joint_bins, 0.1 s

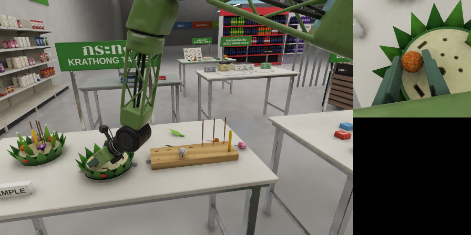R joints -16 62 103 -2 -39 1, 1005 284 58, 77 25 -59, 31 -95 0, 35. Torso joints 816. Base. Camera 328 597 490, 60 -71 -36, -77 -63 -3

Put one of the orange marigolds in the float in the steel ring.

128 128 128 128 128 128 71 128 128 128 128
